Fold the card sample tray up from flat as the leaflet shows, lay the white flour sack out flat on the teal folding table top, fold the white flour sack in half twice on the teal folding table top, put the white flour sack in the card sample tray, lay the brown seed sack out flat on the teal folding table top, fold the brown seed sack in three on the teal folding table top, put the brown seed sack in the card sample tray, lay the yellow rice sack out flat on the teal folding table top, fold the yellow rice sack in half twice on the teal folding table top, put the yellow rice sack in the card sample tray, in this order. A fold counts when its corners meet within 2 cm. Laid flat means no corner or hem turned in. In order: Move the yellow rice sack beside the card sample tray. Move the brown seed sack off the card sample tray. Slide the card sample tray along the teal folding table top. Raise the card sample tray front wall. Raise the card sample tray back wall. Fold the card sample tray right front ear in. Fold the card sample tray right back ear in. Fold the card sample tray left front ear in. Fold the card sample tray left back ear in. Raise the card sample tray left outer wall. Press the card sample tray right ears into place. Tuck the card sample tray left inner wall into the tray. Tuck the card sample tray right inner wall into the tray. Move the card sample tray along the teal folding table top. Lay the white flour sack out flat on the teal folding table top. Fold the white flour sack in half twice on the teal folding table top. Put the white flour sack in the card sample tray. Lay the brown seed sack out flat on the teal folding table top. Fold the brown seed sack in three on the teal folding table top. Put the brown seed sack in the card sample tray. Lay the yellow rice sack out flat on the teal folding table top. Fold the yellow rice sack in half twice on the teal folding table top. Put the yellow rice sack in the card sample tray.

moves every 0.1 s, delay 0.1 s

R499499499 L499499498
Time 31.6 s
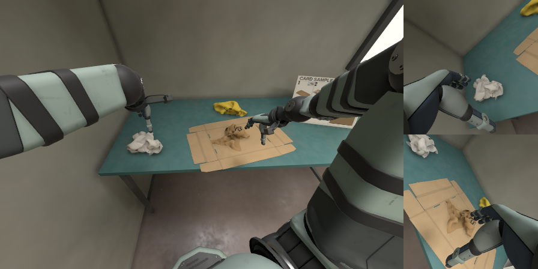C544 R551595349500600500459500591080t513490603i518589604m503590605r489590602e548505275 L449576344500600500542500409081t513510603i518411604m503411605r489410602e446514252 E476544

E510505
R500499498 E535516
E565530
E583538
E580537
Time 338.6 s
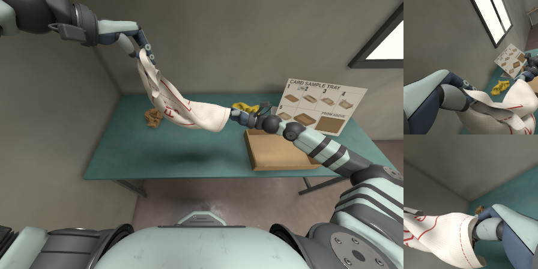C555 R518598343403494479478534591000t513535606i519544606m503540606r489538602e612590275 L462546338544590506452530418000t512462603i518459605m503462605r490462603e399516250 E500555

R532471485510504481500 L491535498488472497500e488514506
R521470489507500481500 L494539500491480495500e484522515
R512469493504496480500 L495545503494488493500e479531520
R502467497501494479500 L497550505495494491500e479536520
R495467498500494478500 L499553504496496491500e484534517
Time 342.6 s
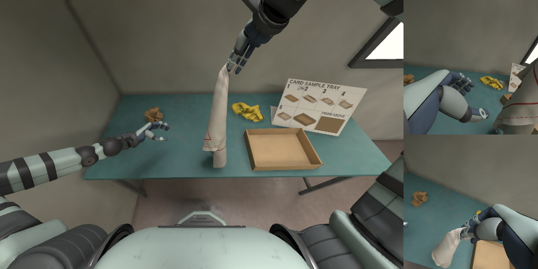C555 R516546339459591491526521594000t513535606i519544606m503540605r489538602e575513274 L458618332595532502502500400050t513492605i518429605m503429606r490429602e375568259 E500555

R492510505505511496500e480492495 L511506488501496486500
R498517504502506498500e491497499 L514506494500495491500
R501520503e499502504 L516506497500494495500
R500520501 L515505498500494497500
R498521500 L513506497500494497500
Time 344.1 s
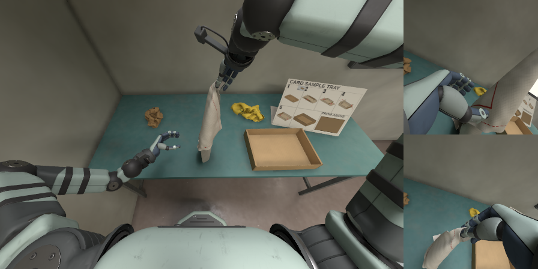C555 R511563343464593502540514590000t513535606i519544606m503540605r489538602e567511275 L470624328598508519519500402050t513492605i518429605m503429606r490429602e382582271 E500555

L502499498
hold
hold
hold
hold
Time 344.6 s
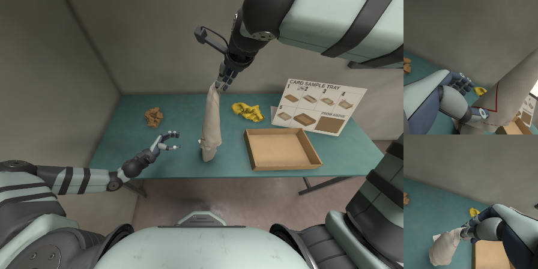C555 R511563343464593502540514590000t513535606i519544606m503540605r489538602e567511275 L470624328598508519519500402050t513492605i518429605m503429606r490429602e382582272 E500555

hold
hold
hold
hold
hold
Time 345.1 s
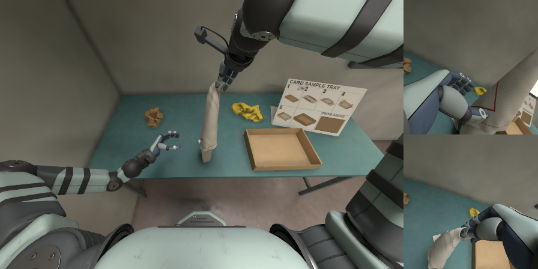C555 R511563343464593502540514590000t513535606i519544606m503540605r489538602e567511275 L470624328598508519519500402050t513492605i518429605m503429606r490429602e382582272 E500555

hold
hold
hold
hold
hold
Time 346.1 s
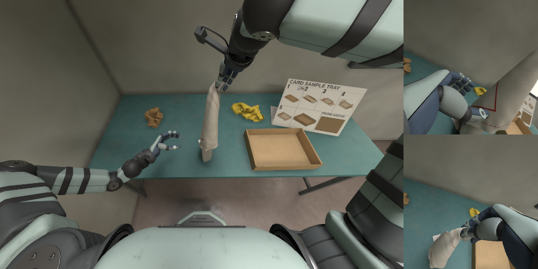C555 R511563343464593502540514590000t513535606i519544606m503540605r489538602e567511275 L470624328598508519519500402050t513492605i518429605m503429606r490429602e382582272 E500555

hold
hold
hold
hold
hold
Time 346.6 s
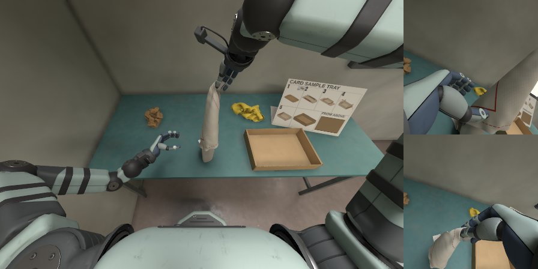C555 R511563343464593502540514590000t513535606i519544606m503540605r489538602e567511275 L470624328598508519519500402050t513492605i518429605m503429606r490429602e382582272 E500555

hold
hold
hold
hold
hold
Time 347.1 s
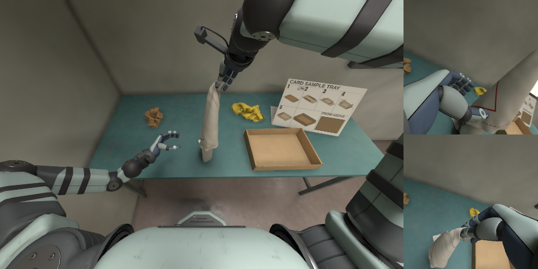C555 R511563343464593502540514590000t513536606i519544606m503540605r489538602e567511275 L470624328598508519519500402050t513492605i518429605m503429606r490429602e382582272 E500555

hold
hold
hold
hold
hold
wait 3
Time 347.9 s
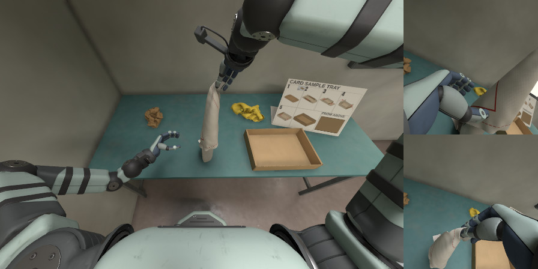C555 R511563343464593502540514590000t513536606i519544606m503540605r489538602e567511275 L470624328598508519519500402050t513492605i518429605m503429606r490429602e382582272 E500555

hold
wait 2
Ri495470482e497496494
Re492490486
R502500498e489487481
Re487487480
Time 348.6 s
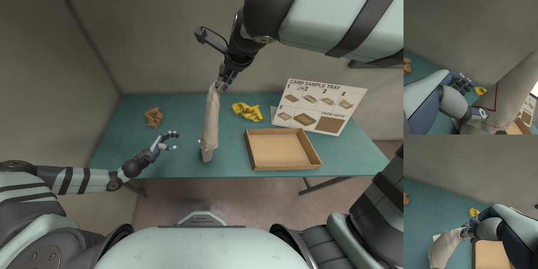C555 R511563343464593502540514590000t513536606i519544606m503540605r489538602e566509272 L470624327598508519519500402050t513492605i518429605m503429606r490429602e382582271 E500555

Re485488481
Re483490482
R502500499e482491483
R502495499500497500500e486493484
R502479499500486500500e499496489
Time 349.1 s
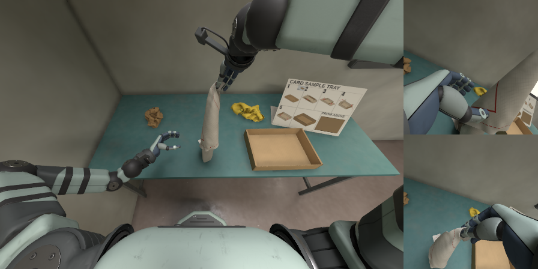C555 R511563343464593502539514591000t513536606i519544606m503540605r489538602e558503261 L470624328598508519519500402050t513492605i518429605m503429606r490429602e382582272 E500555

R502465499501476499500
R502460500502473498500
R501463500501472498500
R499471500501471498500
R499480500501470498500
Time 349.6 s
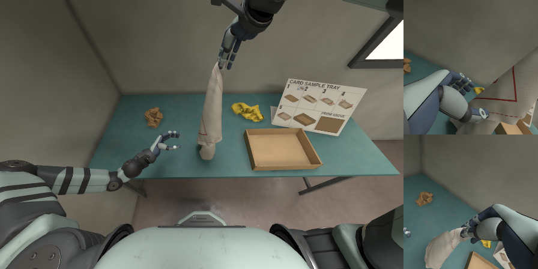C555 R511545343470595488495511599000t513536606i519544606m503540605r489538602e560502258 L470624328598508519519500402050t513492605i518429605m503429606r490429602e382582272 E500555

R500489500501470499500
R500496500501469500500
R501498500501469501500
R500498499500469500500
R499498499500469500500
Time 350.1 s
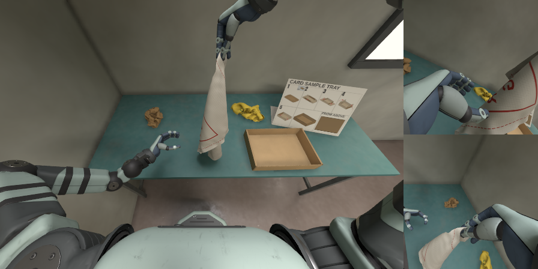C555 R511541343482596477442509581000t513536606i519545606m503540605r489538602e565506267 L470624328598508519519500402050t513492605i518429605m503429606r490429602e382582272 E500555

R499498499501469500500
R499498498501469500500
R499499498501471500500
R499500499500476500500
R500500498500481500500
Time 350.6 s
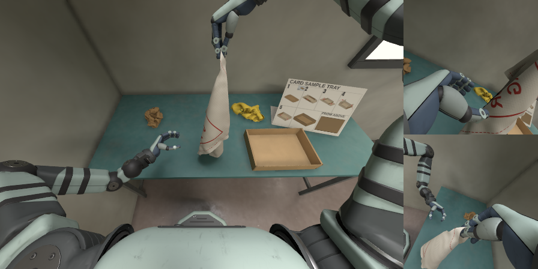C555 R511541343498596473408509537000t513536606i519545606m503540605r489538602e563514281 L470624327598508519519500402050t513492605i518429605m503429606r490429602e382582271 E500555

R500501497500484500500
R500501497500486500500
R501502498500487500500 L500500499
R501506499499490500500 L499500501500501500500
R501513498499495500500 L497501504500504500500
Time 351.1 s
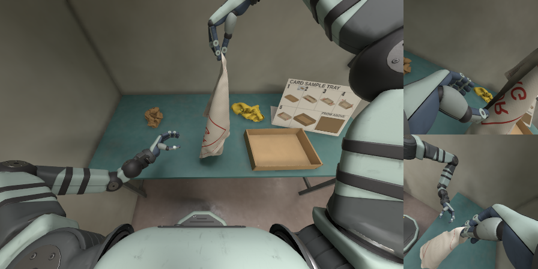C555 R511542343506596474401509510000t514536606i519545606m503540605r489538602e559521289 L470624328598508519519500402050t513492605i518429605m503429606r490429602e382582271 E500555

R501519498500498500500 L495502506500507500500
R502521497 L495503507500508500500
R502521497 L494503507501507500500
R502521498 L494503507501507501500
R502519499 L495502506500507501500
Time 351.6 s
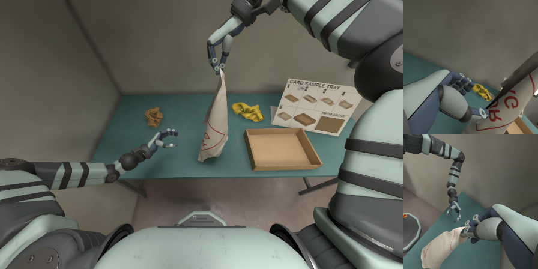C555 R511553343507596474401509507000t514536606i519545606m503540605r489538602e561522289 L467626331599508507507500400050t513492605i518429605m503429606r490429602e382580272 E500555

R501511498 L498501503
R501502498 L500500500
hold
hold
hold
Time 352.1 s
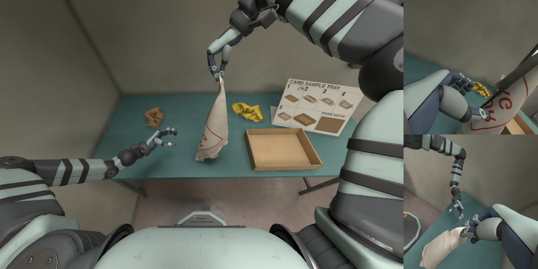C555 R511557343507596474401509507000t514536606i519545606m503540605r489538602e563522289 L465627332600509502502500400050t513492605i518429605m503429606r490429602e383579273 E500555

hold
R502500498
hold
R502499498
hold
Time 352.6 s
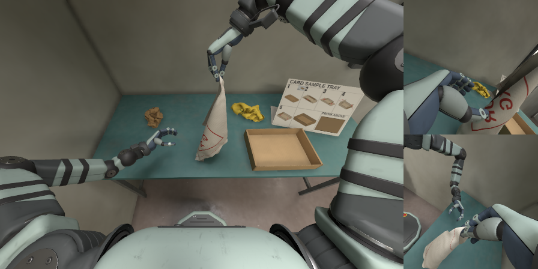C555 R511557343507596474401509507000t514536606i519545606m503540605r489538602e563521289 L465627332600509502502500400050t513492605i518429605m503429606r490429602e383579273 E500555

hold
hold
hold
hold
hold
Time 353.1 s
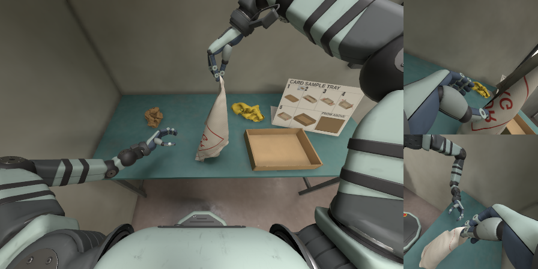C555 R511557343507596474401509507000t514536606i519545606m503540605r489538602e563521289 L465627332600509502502500400050t513492605i518429605m503429606r490429602e383579273 E500555

hold
hold
hold
hold
hold
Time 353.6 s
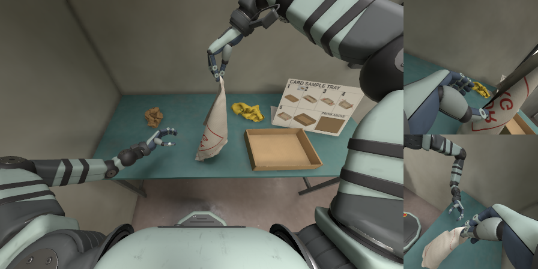C555 R511557343507596474401509507000t514536606i519545606m503540605r489538602e563521289 L465627332600509502502500400050t513492605i518429605m503429606r490429602e383579273 E500555

hold
hold
hold
hold
hold
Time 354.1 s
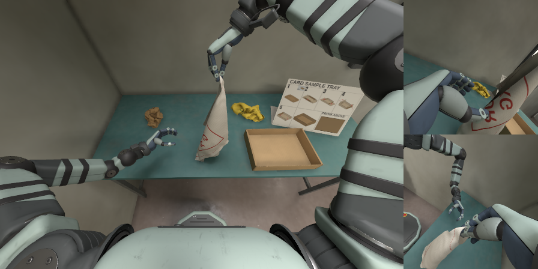C555 R511557343507596474401509507000t514536606i519545606m503540605r489538602e563521289 L465627332600509502502500400050t513492605i518429605m503429606r490429602e383579273 E500555

hold
hold
hold
hold
hold
hold
